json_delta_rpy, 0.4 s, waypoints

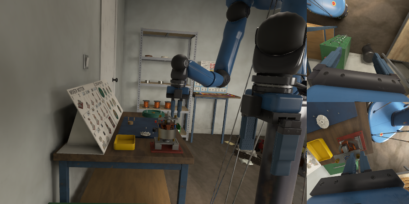R 419 16 162, 0 0 -100, -99 11 0, 17. L 346 510 201, 0 0 -100, 0 100 0, 94. Base. Camera 589 849 350, -8 -98 -16, -100 7 6

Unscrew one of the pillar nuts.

{"right": {"position": {"x": 0.1, "y": 0.4, "z": 0.4}, "rotation": {"roll": 0.0, "pitch": 0.0, "yaw": -53.7}}, "left": {"position": {"x": -0.4, "y": -0.1, "z": -0.4}}, "base": {"forward": -0.1, "left": 0.1, "turn_left": 0.0}}
